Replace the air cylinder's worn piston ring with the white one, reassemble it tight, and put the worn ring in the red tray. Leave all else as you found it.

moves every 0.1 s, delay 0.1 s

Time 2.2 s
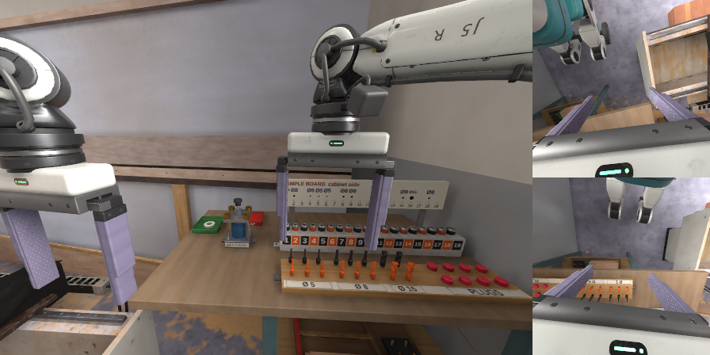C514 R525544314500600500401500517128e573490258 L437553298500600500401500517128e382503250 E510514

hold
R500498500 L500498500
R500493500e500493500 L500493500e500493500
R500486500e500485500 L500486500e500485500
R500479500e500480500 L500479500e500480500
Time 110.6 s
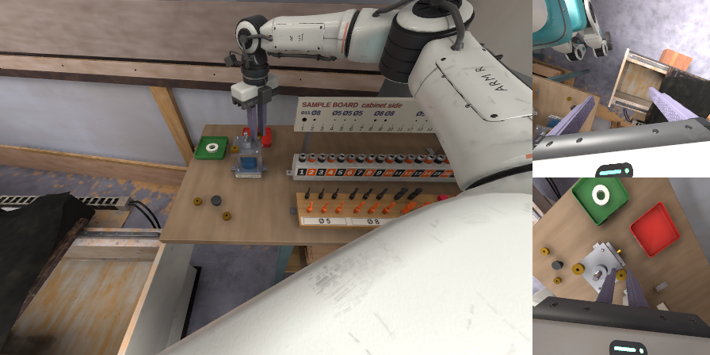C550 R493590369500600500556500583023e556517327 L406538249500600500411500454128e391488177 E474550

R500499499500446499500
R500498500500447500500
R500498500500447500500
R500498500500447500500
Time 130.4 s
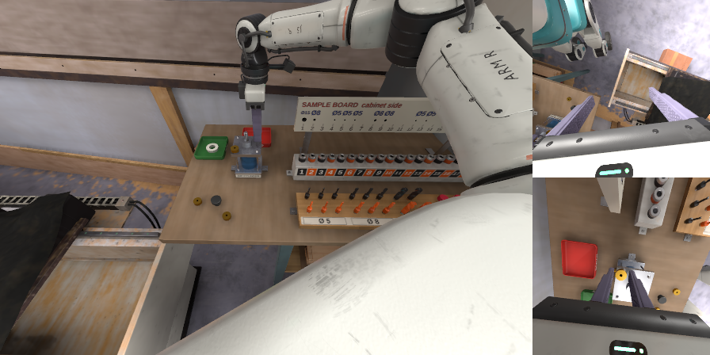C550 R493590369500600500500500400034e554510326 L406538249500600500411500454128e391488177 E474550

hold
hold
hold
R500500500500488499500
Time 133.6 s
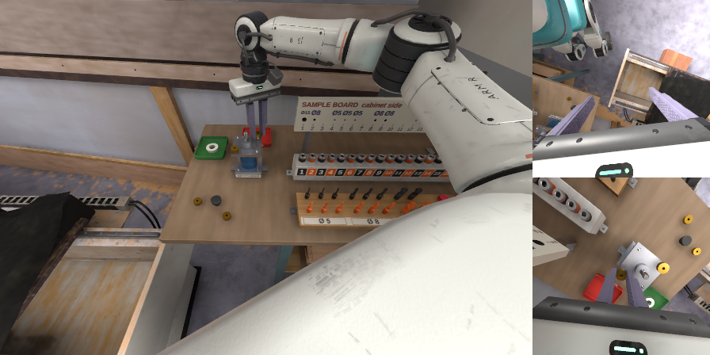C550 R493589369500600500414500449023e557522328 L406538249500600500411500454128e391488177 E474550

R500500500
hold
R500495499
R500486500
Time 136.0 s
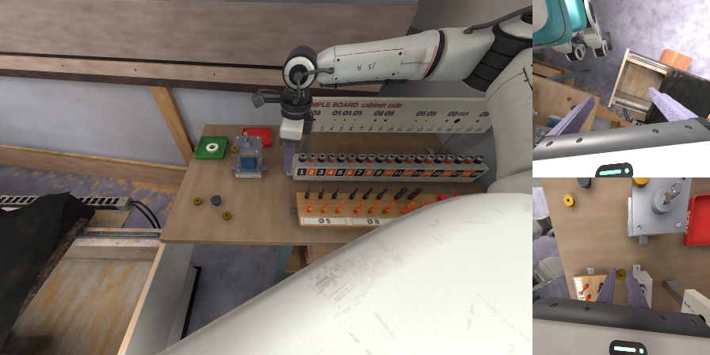C550 R517603342500600500521500598023e587521322 L406538249500600500411500454128e391488177 E474550

R500543500
R500533500e496509503
R500522500
R500512501
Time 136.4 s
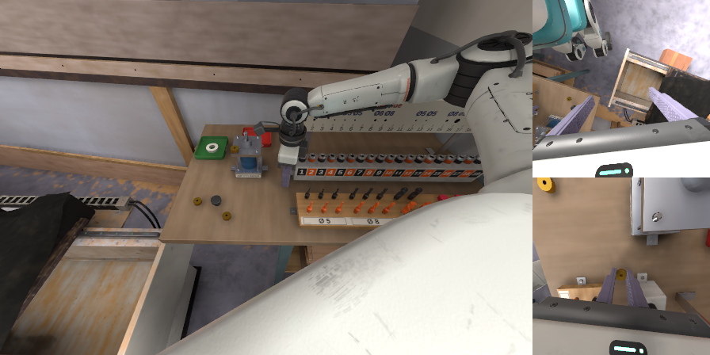C550 R517619342500600500520500598023e585526324 L406538249500600500411500454128e391488177 E474550

R500506500
hold
hold
R500501500500500500515
hold
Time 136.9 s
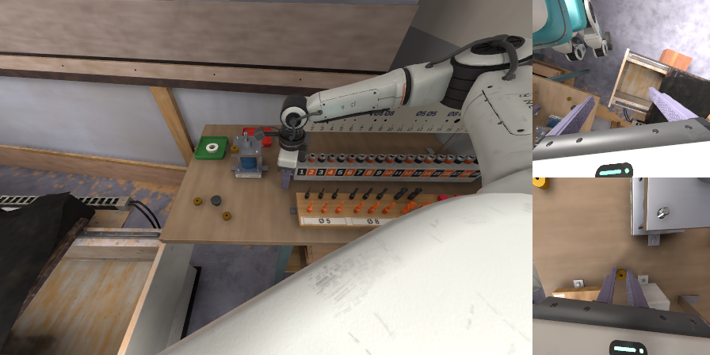C550 R517620342500600500520500598023e585527324 L406538249500600500411500454128e391488177 E474550

hold
hold
hold
hold
R500492500
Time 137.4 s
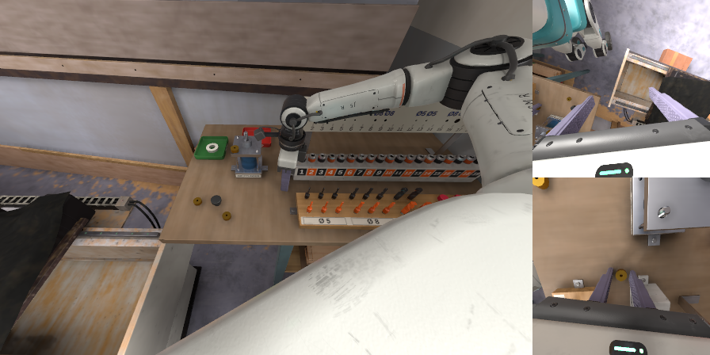C550 R517620342500600500520500598038e585527324 L406538249500600500411500454128e391488177 E474550

R500484500
R500472500
R500461500
R500455500
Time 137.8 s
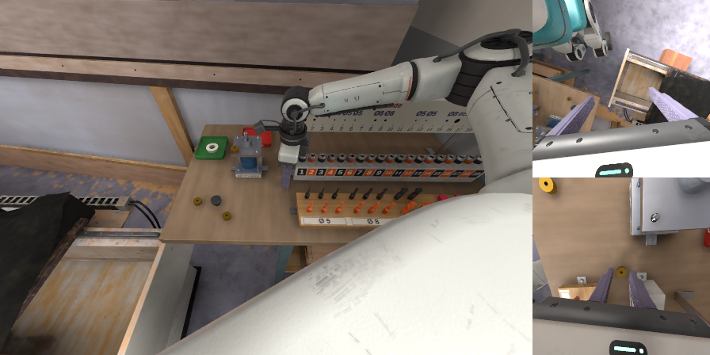C550 R517611342500600501520499598038e587523323 L406538249500600500411500454128e391488177 E474550

R499455500499501500497
R496456501499507500500e498482497
R492459502500515499500e492480499
R485468503500528499500e484482502
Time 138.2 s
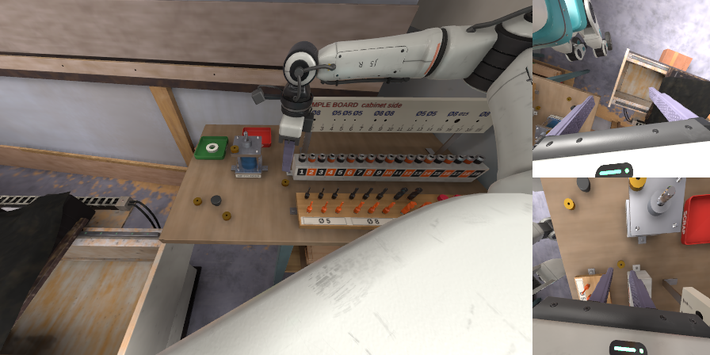C550 R516591343499600500528500596035e587515321 L406538249500600500411500454128e391488177 E474550

R479479505500539500500e479486504
R477490506500544500500e476489505
R476496506500546500500e475491505
R475498506500547500500e475492504
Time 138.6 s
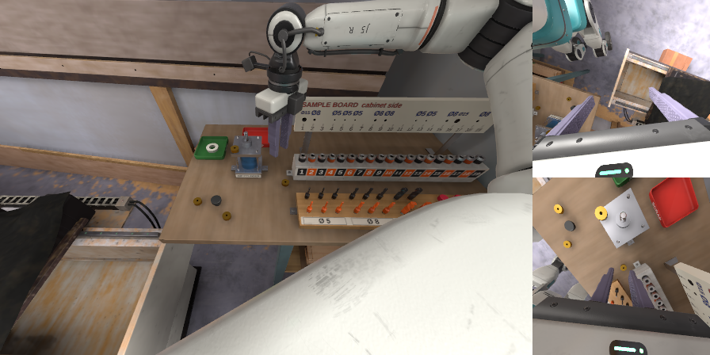C550 R507583344500600500576500565035e577510323 L406538249500600500411500454128e391488177 E474550

R475498506500547500500
R476498506501547500500
R476499506501548500500
R475498506501548501500
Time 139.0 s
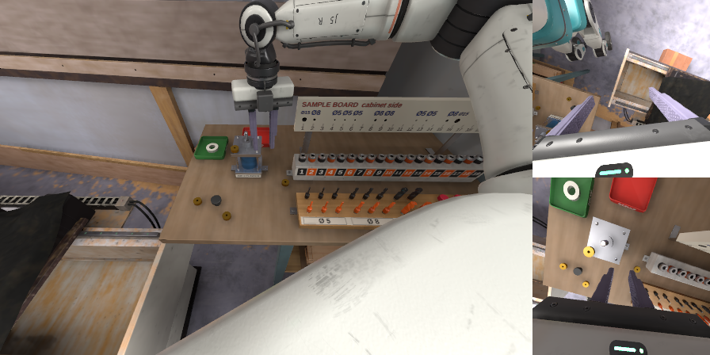C550 R496582347501600500600499499035e565507324 L406538249500600500411500454128e391488177 E474550

R475498506500547501500
R476498506500547500500e473492498
R476498506500547500500
R476498506501545500500
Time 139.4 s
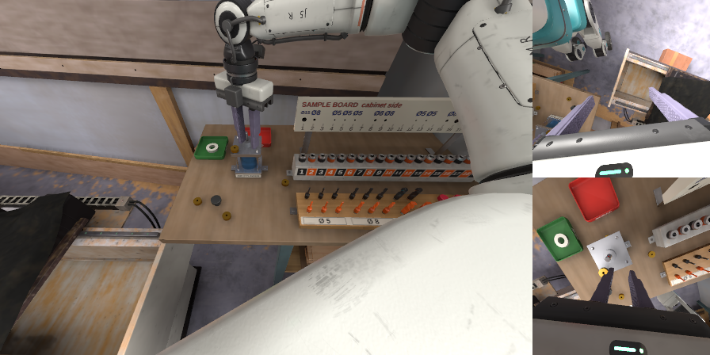C550 R485582349500600500574499433035e553505323 L406538249500600500411500454128e391488177 E474550

R479499506501542500500
R484502504500531500500
R490506503500520501500
R495512501500510501500
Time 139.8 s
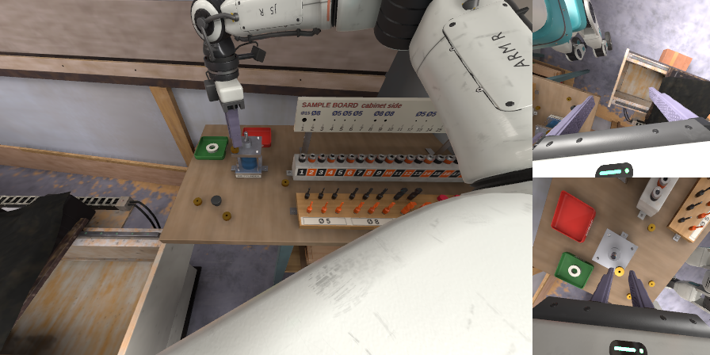C550 R477582351501600500529499404035e545505323 L406538249500600500411500454128e391488177 E474550

R499516500
R500516500
R501513500
R501510500
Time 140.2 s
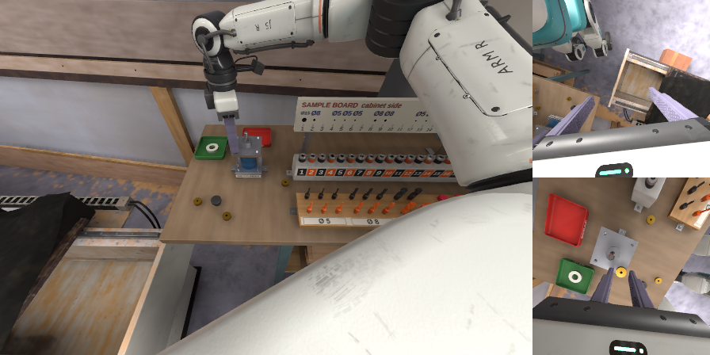C550 R476588352500600500524500403035e544508324 L406538249500600500411500454128e391488177 E474550

R500507500
R500504500
hold
hold
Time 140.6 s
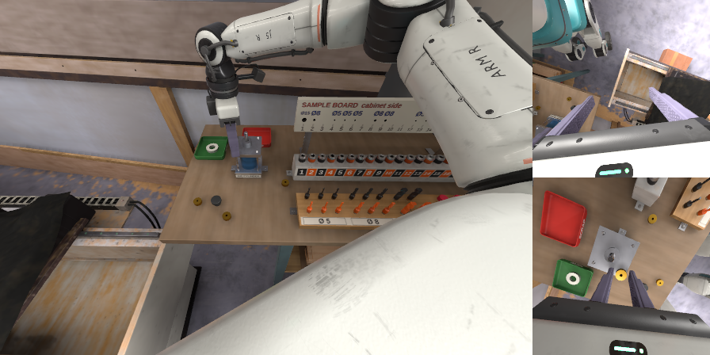C550 R476591352500600500524500403035e544508324 L406538249500600500411500454128e391488177 E474550

hold
R500500500500500500465
hold
hold
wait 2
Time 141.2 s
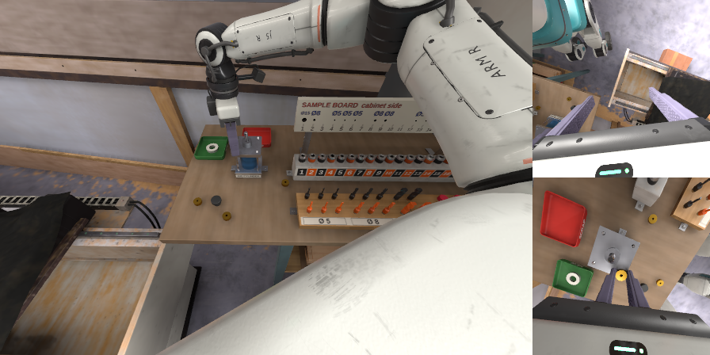C550 R476591352500600500524500403024e544508324 L406538249500600500411500454128e391488177 E474550

hold
R500500500500488500500
R500499500500466500500
R500499500500452500500
R500499500500448500500
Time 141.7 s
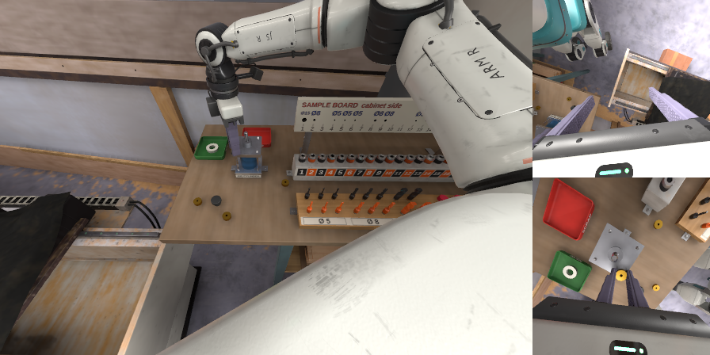C550 R476591352500600500554500416023e545510325 L406538249500600500411500454128e391488177 E474550

R500499500500447500500
R500499500500446500500e500503501
R500499500500447500500
R500499500500447500500
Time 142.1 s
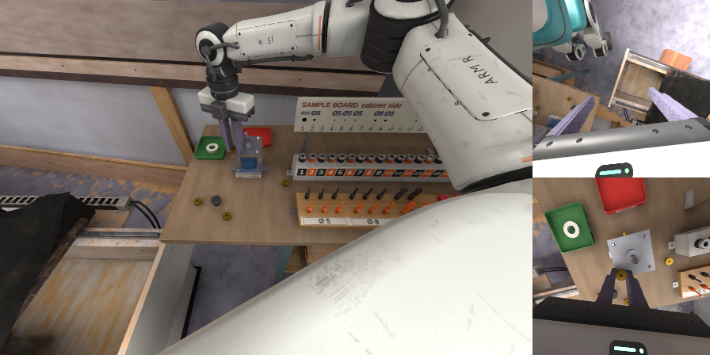C550 R476591352500600500598500481023e546512325 L406538249500600500411500454128e391488177 E474550

R500499500500447500500
R500499500500447500500
R500498500500446500500
R500498500500446500500
